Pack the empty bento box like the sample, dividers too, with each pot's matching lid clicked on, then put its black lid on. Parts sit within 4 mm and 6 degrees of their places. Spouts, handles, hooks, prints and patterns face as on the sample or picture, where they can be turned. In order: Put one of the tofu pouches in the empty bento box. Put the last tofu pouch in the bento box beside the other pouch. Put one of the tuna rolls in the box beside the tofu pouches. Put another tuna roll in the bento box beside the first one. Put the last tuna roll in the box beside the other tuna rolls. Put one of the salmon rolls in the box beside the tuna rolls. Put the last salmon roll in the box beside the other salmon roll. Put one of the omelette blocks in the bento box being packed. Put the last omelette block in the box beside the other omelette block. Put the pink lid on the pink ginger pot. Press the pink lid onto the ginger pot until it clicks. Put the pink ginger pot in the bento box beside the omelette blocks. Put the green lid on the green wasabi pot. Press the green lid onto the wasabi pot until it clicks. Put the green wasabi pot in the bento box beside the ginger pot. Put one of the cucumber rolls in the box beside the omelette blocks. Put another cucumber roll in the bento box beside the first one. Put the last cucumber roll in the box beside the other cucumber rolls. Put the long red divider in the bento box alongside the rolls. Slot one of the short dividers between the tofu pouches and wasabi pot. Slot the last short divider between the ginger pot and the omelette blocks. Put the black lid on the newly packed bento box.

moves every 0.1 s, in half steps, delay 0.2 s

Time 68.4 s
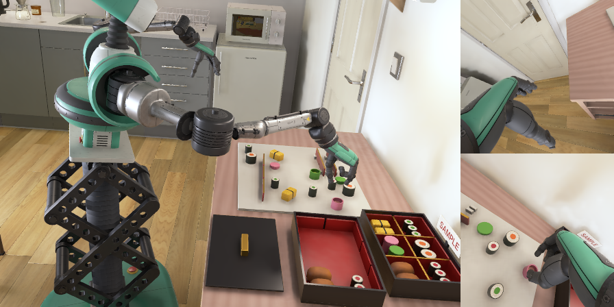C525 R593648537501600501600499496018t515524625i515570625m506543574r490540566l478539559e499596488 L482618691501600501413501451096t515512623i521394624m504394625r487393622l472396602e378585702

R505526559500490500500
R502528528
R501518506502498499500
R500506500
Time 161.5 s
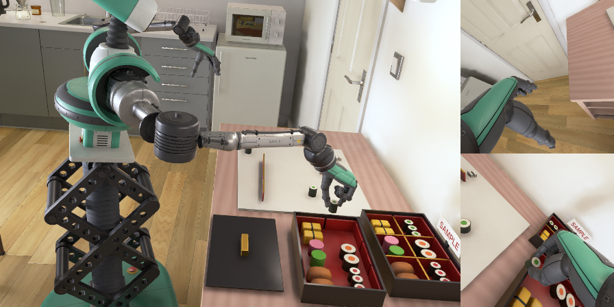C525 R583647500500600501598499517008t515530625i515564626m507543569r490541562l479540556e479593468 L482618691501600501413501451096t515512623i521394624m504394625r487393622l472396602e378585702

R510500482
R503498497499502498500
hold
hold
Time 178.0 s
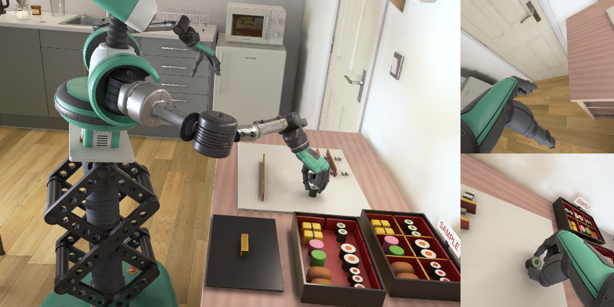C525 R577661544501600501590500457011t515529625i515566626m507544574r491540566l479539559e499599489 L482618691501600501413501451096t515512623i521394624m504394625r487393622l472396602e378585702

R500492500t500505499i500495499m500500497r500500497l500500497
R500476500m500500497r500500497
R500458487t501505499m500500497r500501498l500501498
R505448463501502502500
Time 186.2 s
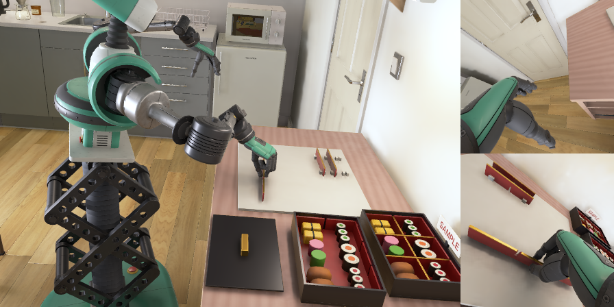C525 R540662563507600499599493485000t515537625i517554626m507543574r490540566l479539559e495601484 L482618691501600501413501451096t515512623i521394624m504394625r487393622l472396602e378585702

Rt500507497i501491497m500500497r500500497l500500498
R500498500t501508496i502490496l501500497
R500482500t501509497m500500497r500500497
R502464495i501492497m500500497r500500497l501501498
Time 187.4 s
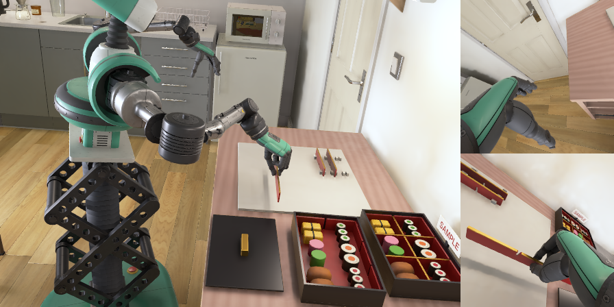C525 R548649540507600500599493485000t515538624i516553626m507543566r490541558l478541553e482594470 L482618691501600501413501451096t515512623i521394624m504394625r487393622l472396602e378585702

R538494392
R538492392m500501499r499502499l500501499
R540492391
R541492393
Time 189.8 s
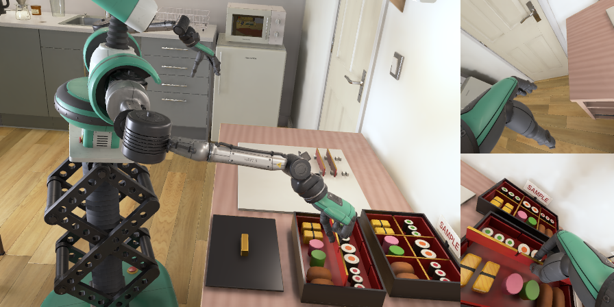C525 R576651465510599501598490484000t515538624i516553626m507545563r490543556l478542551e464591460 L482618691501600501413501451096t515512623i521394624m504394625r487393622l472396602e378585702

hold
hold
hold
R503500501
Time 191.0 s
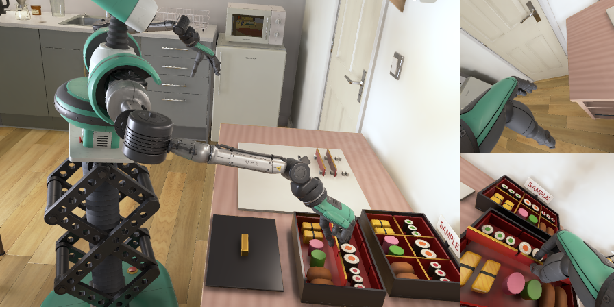C525 R577653465511599500598489483000t515538624i516553626m507545563r490543556l478542551e465591460 L482618691501600501413501451096t515512623i521394624m504394625r487393622l472396602e378585702

R500508500
R502506499
hold
hold
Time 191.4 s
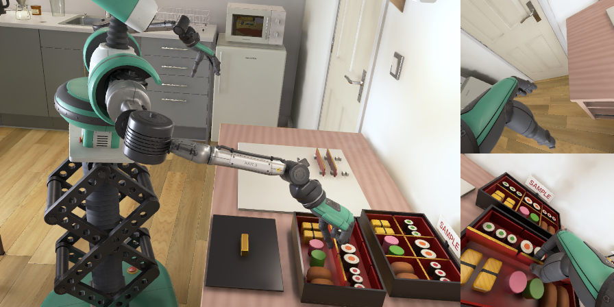C525 R576655465510599499598490484000t515538624i516553626m507545563r490543556l478542551e465591460 L482618691501600501413501451096t515512623i521394624m504394625r487393622l472396602e378585702

hold
R500506500
R500514500
R500520500
R500522500
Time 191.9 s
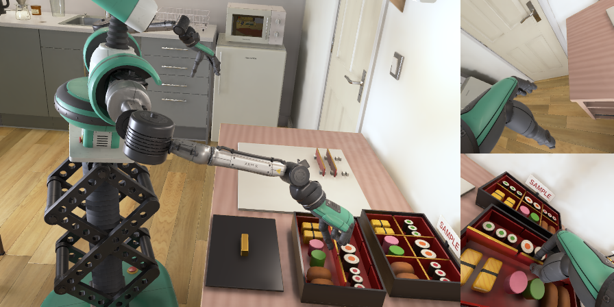C525 R576656465510599499598490484000t515538624i516553626m507545563r490543556l478542551e465591460 L482618691501600501413501451096t515512623i521394624m504394625r487393622l472396602e378585702

R498522501
R498520501
hold
R500504500
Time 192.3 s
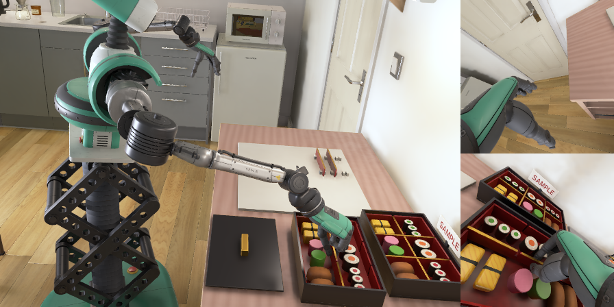C525 R576661465510599499598490484000t515538624i516553626m507545563r490543556l478542551e466592461 L482618691501600501413501451096t515512623i521394624m504394625r487393622l472396602e378585702

hold
hold
hold
Rt502506498i501494498
Rt500502499i500498499
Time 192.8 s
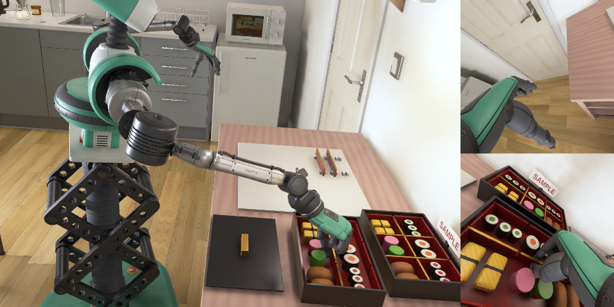C525 R576661465510599499598490484000t515538624i516553626m507545563r490543556l478542551e466592461 L482618691501600501413501451096t515512623i521394624m504394625r487393622l472396602e378585702

Rt500499500i500501500
Rt500499500i500501500
Rt500498500i500502500
Rt500497500i500502500
hold
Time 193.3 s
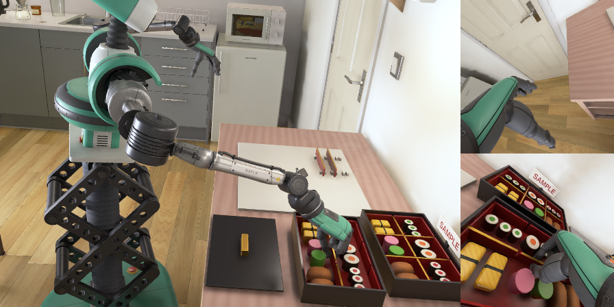C525 R576662465510599499598490484000t515537624i516554626m507545563r490543556l478542551e467592461 L482618691501600501413501451096t515512623i521394624m504394625r487393622l472396602e378585702

hold
R500496500i499502500m500500501r500500501l500500501
R500482500i499503500m500500502r500499502
R501464502t500501500r500500503l500500503
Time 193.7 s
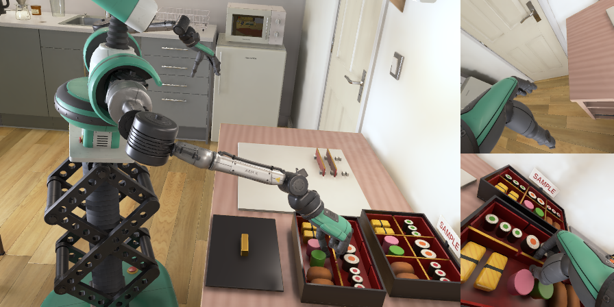C525 R576662465510599499598490484001t515534624i516556626m507545563r490543556l478542551e467592461 L482618691501600501413501451096t515512623i521394624m504394625r487393622l472396602e378585702

R502444519m500498505r500500504l501499503
R505432540500498500500m500499504r500499503l502496504
R508450571m500498505r501497504l501497504
R511478596m500499504r500498504
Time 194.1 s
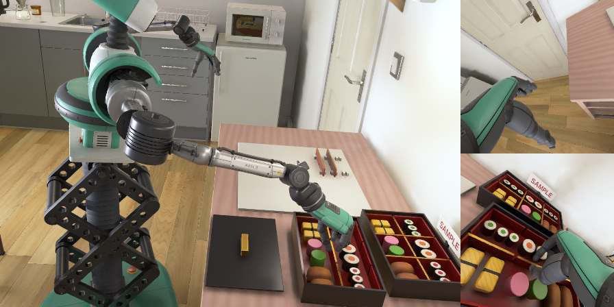C525 R577655466510599499598490484002t515535624i516558626m507544566r490543559l478542554e465591460 L482618691501600501413501451096t515512623i521394624m504394625r487393622l472396602e378585702

R515498610501498502500r500499503l500500502
R516502611m500500502r500500502l500500502
R514504612m499501502r500500502
R514504610500498500500e550504528
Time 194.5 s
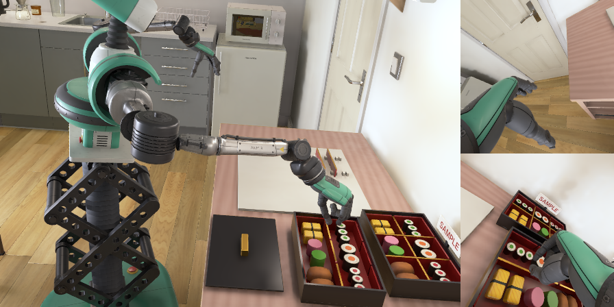C525 R579649484510600499598490485001t515535624i516559626m507543572r490540564l479539558e469592462 L482618691501600501413501451096t515512623i521394624m504394625r487393622l472396602e378585702

R514504612e553500533
R514500612500498500500m500500501
R512506611
R514504610501498502500
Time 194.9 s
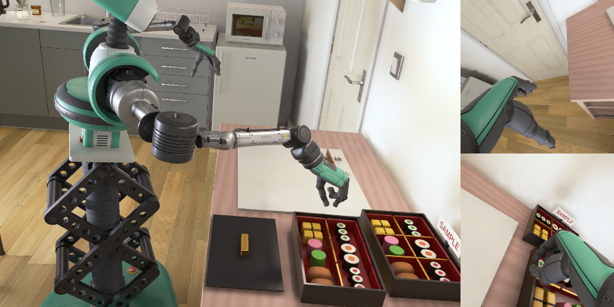C525 R582649508510600499599490486001t515535624i516559626m506543574r490540566l478538559e479593468 L482618691501600501413501451096t515512623i521394624m504394625r487393622l472396602e378584702

R515504610
R514504610500498500500
R514504610500498500500e554504565
R514504610
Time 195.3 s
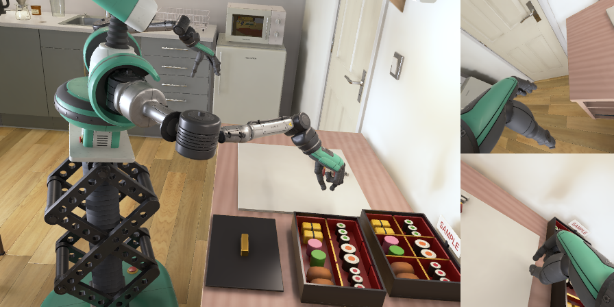C525 R584650531508600499599492487001t515535624i516559626m506543574r490540566l478538559e491595478 L482618691501600501413501451096t515512623i521394624m504394625r487393622l472396602e378585702

R514502610500498500500
R514504610
R514504610500498500500
R514502610e534502592
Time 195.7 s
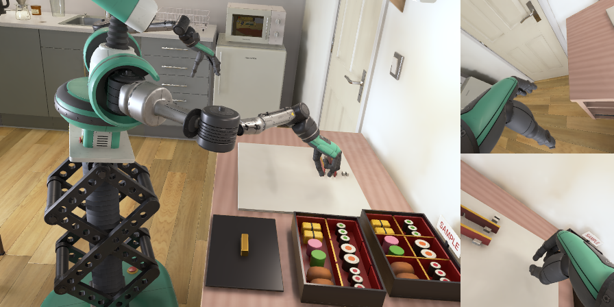C525 R587651555508600499599492488001t515535624i516559626m506543574r490540566l478538559e502596493 L482618691501600501413501451096t515512623i521394624m504394625r487393622l472396602e378585702

R514502610500498500500e527500598
R514502610e519502599
R511506605500498500500e513506600
R512504593
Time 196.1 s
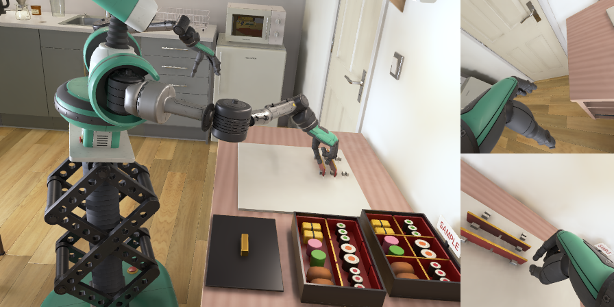C525 R590652578508600499599492490001t515535624i516559626m506543574r490540566l478538559e509597513 L482618691501600501413501451096t515512623i521394624m504394625r487393622l472396602e378584702

R509502568
R505500544502500499500
R502498519
hold
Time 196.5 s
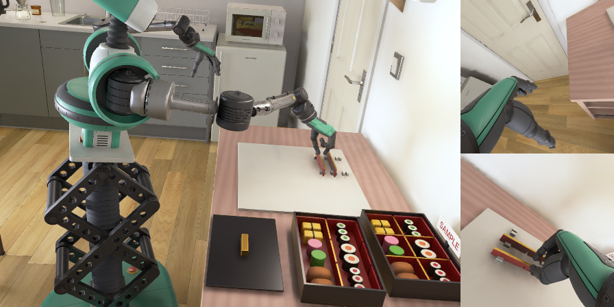C525 R592653597507600499599493491001t515535624i516559626m506543574r490540566l478538559e511599533 L482618691501600501413501451096t515512623i521394624m504394625r487393622l472396602e378585702

R500500500
hold
R500504500t500498501i500502500
R500518500500498500500
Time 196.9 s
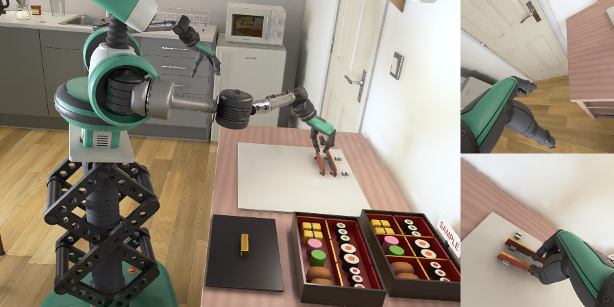C525 R593652600507600500599493490001t515535624i516559626m506543574r490540566l478538559e511599535 L482618691501600501413501451096t515512623i521394624m504394625r487393622l472396602e378585702

R499534498
R499540498
R499536498
R500520500
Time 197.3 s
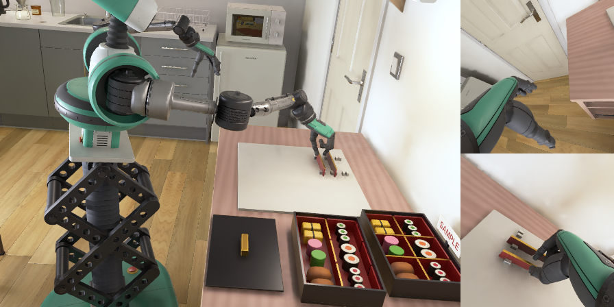C525 R592656600507600500599493491004t514533625i516560626m506543574r490540566l478538559e510601536 L482618691501600501413501451096t515512623i521394624m504394625r487393622l472396602e378585702

R500506500
hold
hold
Rt500507500i500495500
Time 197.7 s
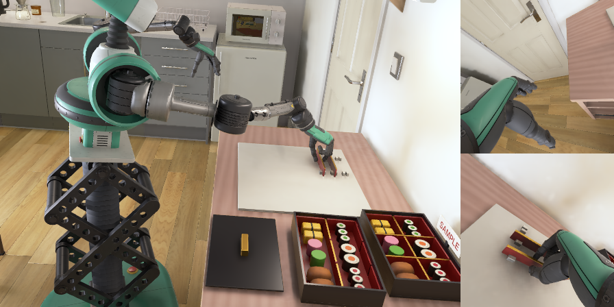C525 R593661600507600500599493491004t514533625i516560626m506543574r490540566l478538559e510603536 L482618691501600501413501451096t515512623i521394624m504394625r487393622l472396602e378585702

hold
Rt501507500i501494500
Rt501506499i501494499
R500490500t501505498i501496498
R500476500t501509497i501493497m500500497r500501498l501501498
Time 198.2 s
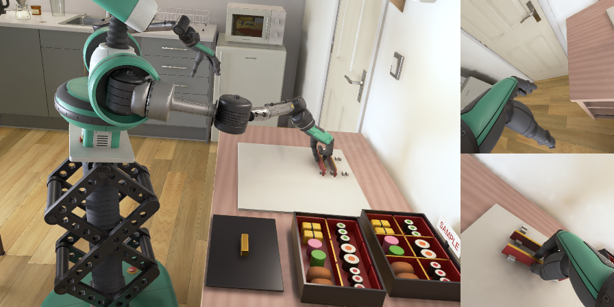C525 R593661600507600500599493491000t515539625i516556626m506543574r490540566l478538559e510603536 L482618691501600501413501451096t515512623i521394624m504394625r487393622l472396602e378585702

R500460485500504500500t501510496i501492497r500500497
R497448460500512500500t501509497m500500497r500500497l501501497e507472462
R493454433500522500500m500500497r500500497e505472445
R490474408500530500500m500500497r500500497l500500498e500482434
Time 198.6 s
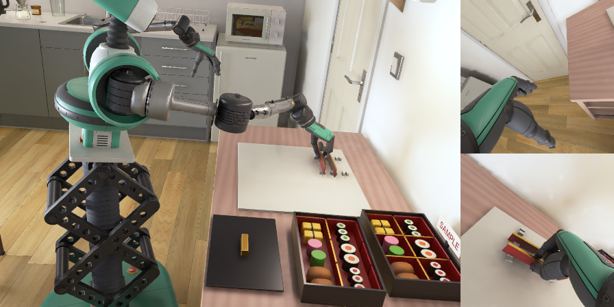C525 R592657599507600500599493490000t515540625i516555625m506543572r490540564l479539558e510601535 L482618691501600501413501451096t515512623i521394624m504394625r487393622l472396602e378585702

R490490392500534500500m500500497r500500497l500500498
R490494388500534500500
R490496388499536503500m500500497r500501497l500501498
R491494390499536503500
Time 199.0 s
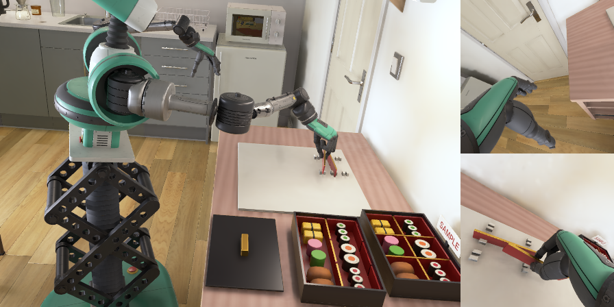C525 R591650581508600499595492471000t515541624i516555625m506544569r490540560l479540555e511597521 L482618691501600501413501451096t515512623i521394624m504394625r487393622l472396602e378584702

R491494390501536502500m500500497l500501498e487492442
R489494390500536500500m500501498r499501499e482490442
R489494390498536501500e479492446
R491492390498534501500e480494452
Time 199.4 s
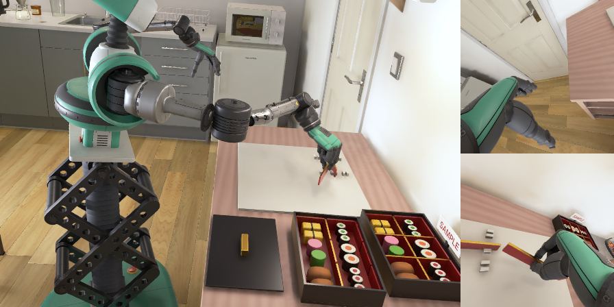C525 R589649558507600498585493448000t515541624i516555625m506544566r490541558l478541552e508597507 L482618691501600501413501451096t515512623i521394624m504394625r487393622l472396602e378585702

R491494390500534500500e482496456
R491492390500536500500
R489494390501536502500
R489494390501536502500
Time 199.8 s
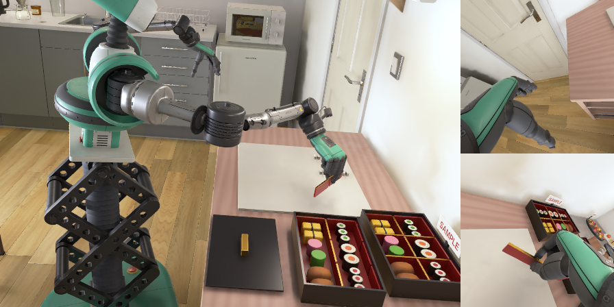C525 R587648535506600496569493428000t515541624i516555625m506545564r490542557l478541552e504595496 L482618691501600501413501451096t515512623i521394624m504394625r487393622l472396602e378584702

R489494390498534501500
R491494390498534501500
R491494390500536500500e485492476
R489494390500536500500
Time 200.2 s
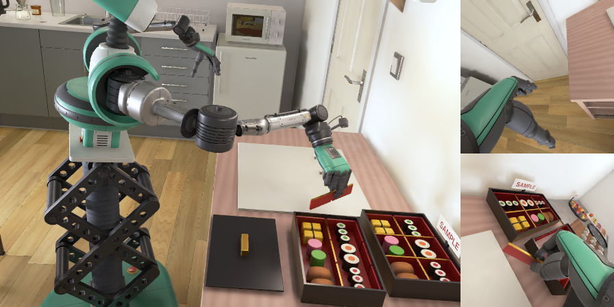C525 R585647511504600495548494413000t515541624i516555625m506545564r490542557l478541552e499595488 L482618691501600501413501451096t515512623i521394624m504394625r487393622l472396602e378585702

R489492390500536500500
R489494390500534500500
R491494390498534501500
R491494390498536501500
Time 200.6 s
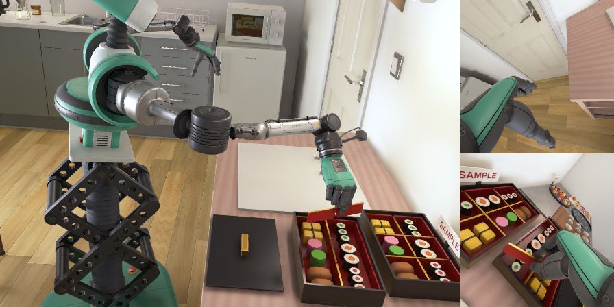C525 R583646488503600495524495403000t515541624i516555625m506545564r490542557l478541552e496594484 L482618691501600501413501451096t515512623i521394624m504394625r487393622l472396602e378585702

R492494396499534498500
R491498403499532498500
R493504422498526501500
R496512449498516501500
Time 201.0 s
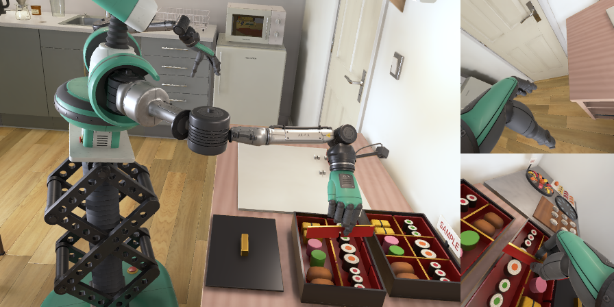C525 R581645465501600495499495400000t515541624i516555625m506545564r490542557l478541552e496594483 L482618691501600501413501451096t515512623i521394624m504394625r487393622l472396602e378585702

R498512477
R498506492499502498500
hold
hold
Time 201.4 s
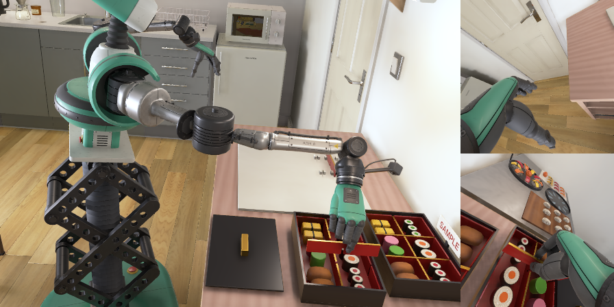C525 R580647453500600494486494401000t515541624i516555625m506545564r490542557l478541552e498595486 L482618691501600501413501451096t515512623i521394624m504394625r487393622l472396602e378585702

R500500500498500501500
hold
hold
R498504501498500501500
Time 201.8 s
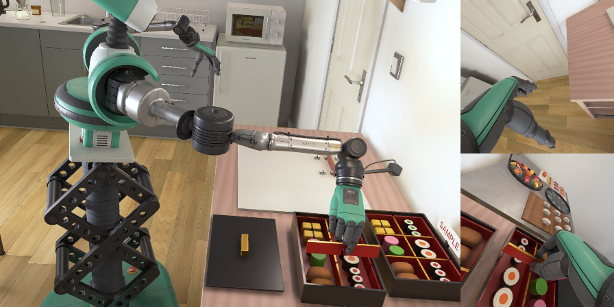C525 R580647453501600494486494401000t515541624i516555625m506545564r490542557l478541552e498596486 L482618691501600501413501451096t515512623i521394624m504394625r487393622l472396602e378585702

R497508503496498500500
R495510504494496501500e493498490
R495510504494496501500e494496492
R495510503
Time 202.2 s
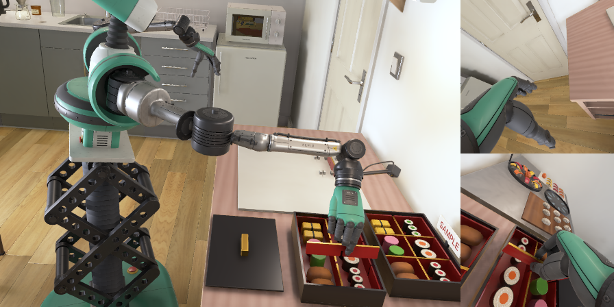C525 R580648453500600491487492401000t515541624i516555625m506545564r490542557l478541552e498596486 L482618691501600501413501451096t515512623i521394624m504394625r487393622l472396602e378585702

R496510502
R496512500
R498510501501500502500
R498506501
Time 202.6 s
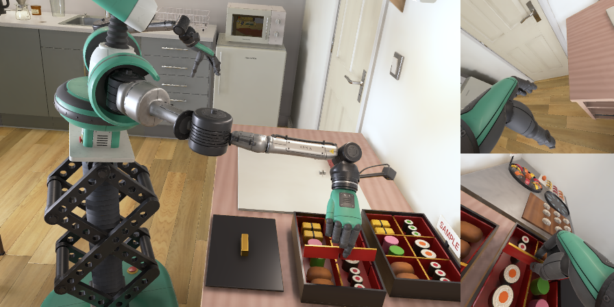C525 R579651454500599489488489401000t515541624i516555625m506545564r490542557l478541552e497596485 L482618691501600501413501451096t515512623i521394624m504394625r487393622l472396602e378584702

R500502500
hold
hold
R500498500498498501500
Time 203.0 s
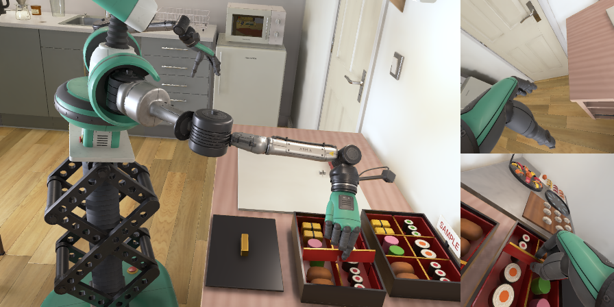C525 R579652454499599490488490401000t515541624i516555625m506545564r490542557l478541552e497596485 L482618691501600501413501451096t515512623i521394624m504394625r487393622l472396602e378584702

R500500500498496501500
R499502503498496501500
R499504503
R499504498t500508498m500500499r500501499
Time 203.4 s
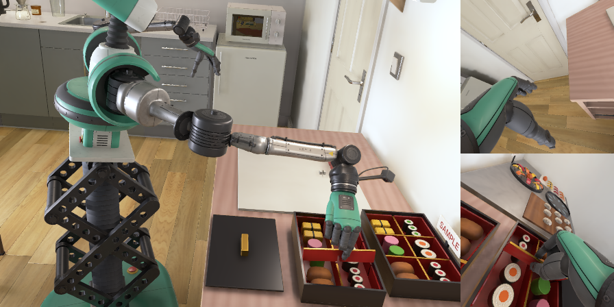C525 R579652454499599489490489401000t515541624i516555625m506545564r490542557l478541552e496596485 L482618691501600501413501451096t515512623i521394624m504394625r487393622l472396602e378584702

R500502496
R501504497
R502506504501500502500
R501506502500500504500
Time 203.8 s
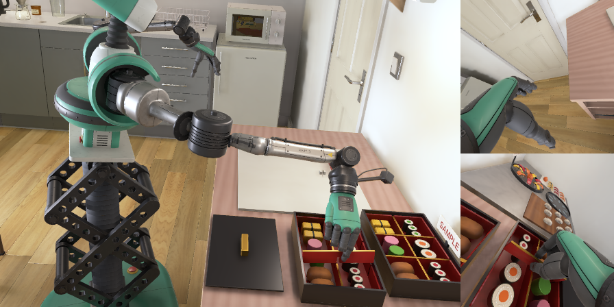C525 R579653453499599488490488401000t515540625i516555625m506545564r490542557l478541552e496597485 L482618691501600501413501451096t515512623i521394624m504394625r487393622l472396602e378584702

R501506497500500504500
R501508497
R500510500
hold
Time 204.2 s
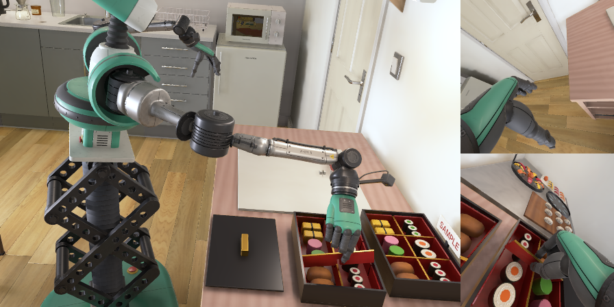C525 R579654453497599488490488401000t514540625i516555625m506545564r490542556l478541552e498597486 L482618691501600501413501451096t515512623i521394624m504394625r487393622l472396602e378584702

hold
hold
R500490500
R502480499
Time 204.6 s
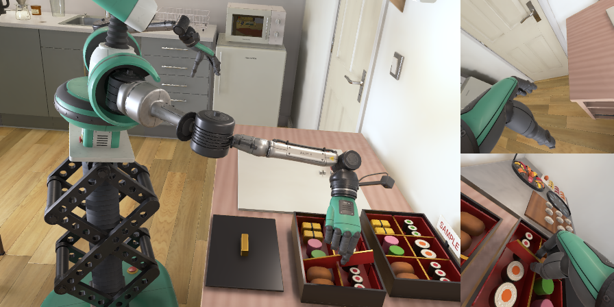C525 R579655454497599488490488401000t514540625i516555625m506545564r490542556l478541552e498598487 L482618691501600501413501451096t515512623i521394624m504394625r487393622l472396602e378584702

R500470500
R498462501
R494456501
R491460500
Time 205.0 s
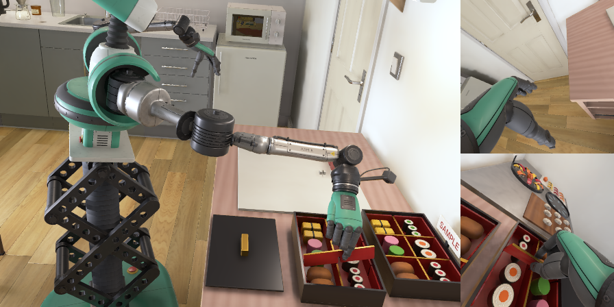C525 R579651454497599489491488401000t514540625i516555625m506545564r490542556l478541552e498597486 L482618691501600501413501451096t515512623i521394624m504394625r487393622l472396602e378584702

R487472500
R487484500
R491498500
R498508501
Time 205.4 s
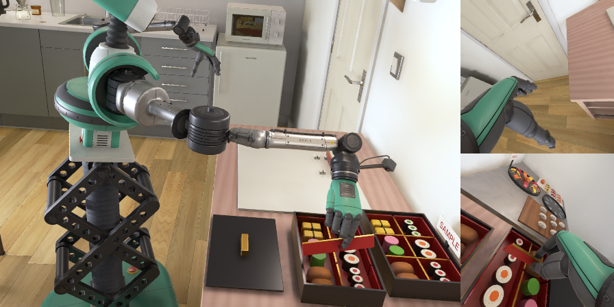C525 R577644454497599488490488401000t514540625i516555625m506545564r490542556l478541552e495594483 L482618691501600501413501451096t515512623i521394624m504394625r487393622l472396602e378584702

R503518501t502508497
R507524501
R509526500
R508524498
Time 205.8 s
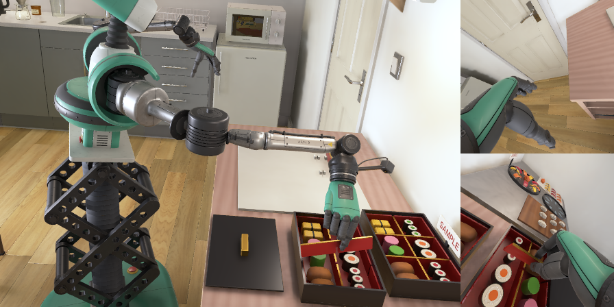C525 R577646454497599488491488401000t514540625i516555625m506545564r490542556l478541552e495594482 L482618691501600501413501451096t515512623i521394624m504394625r487393622l472396602e378584702

R506518499
R502510499
R502498499
R503488501
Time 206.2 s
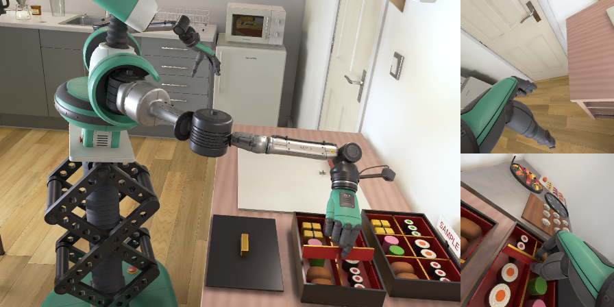C525 R578651454497599489490488401000t514540625i516555625m506545564r490542556l478541552e497596485 L482618691501600501413501451096t515512623i521394624m504394625r487393622l472396602e378584702

R507486501
R509488500
R506492499
hold
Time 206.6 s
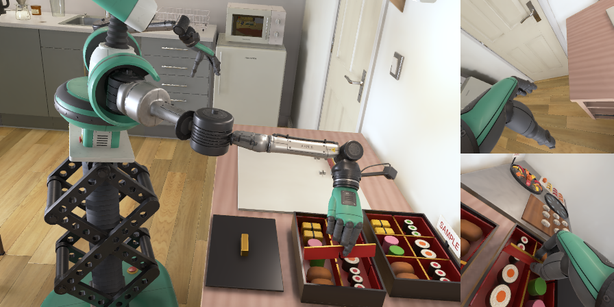C525 R579649454497599489491488401000t514540625i516555625m506545564r490542556l478541552e497596486 L482618691501600501413501451096t515512623i521394624m504394625r487393622l472396602e378584702

hold
R500500500
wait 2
R499502498502504504500
R497506499505508506500
R497508499508508507500
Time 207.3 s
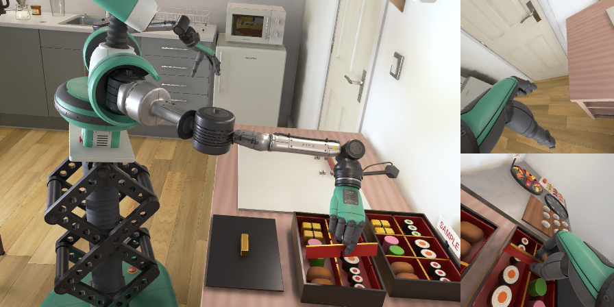C525 R580648454497599488491488401000t514540625i516555625m506545564r490542556l478541552e498596487 L482618691501600501413501451096t515512623i521394624m504394625r487393622l472396602e378584702

R497506499507508506500
R496504500504506505500
R496504500
hold
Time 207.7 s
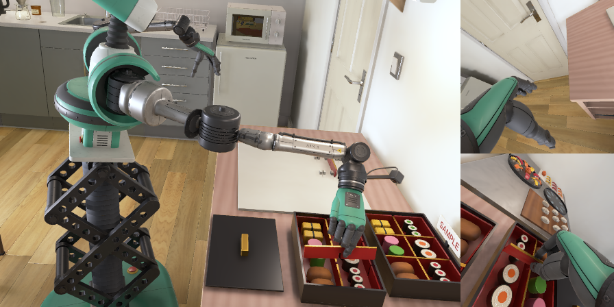C525 R579650453492599493485492401000t514540625i516555625m506545564r490542556l478541552e502596493 L482618691501600501413501451096t515512623i521394624m504394625r487393622l472396602e378584702

hold
R498500501
hold
hold
